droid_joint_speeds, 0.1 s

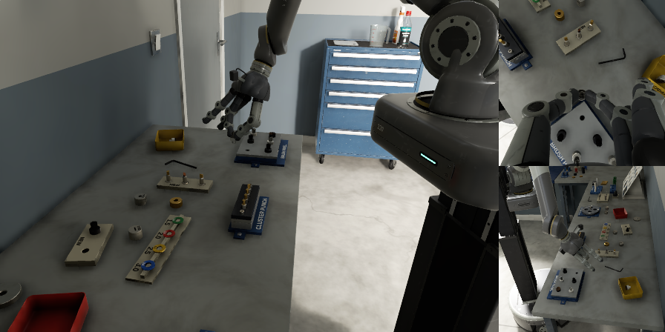R joints 66 48 -10 98 31 61 -67, 336 -487 110, 43 22 -88, 50 -86 3, 7, tips 0 -17 175, 30 102 174, 0 14 178, -30 96 176. Torso joints 883. Camera 508 483 483, -19 -88 -44, -98 21 2

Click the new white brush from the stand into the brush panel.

[0.12, 0.12, -0.02, -0.15, -0.07, 0.09, -0.09, 1.00, 0.000, 0.000, 0.000, 0.000, 0.000, 0.000, 0.000, 0.000, 0.000, 0.000, 0.000, 0.000, 0.000]
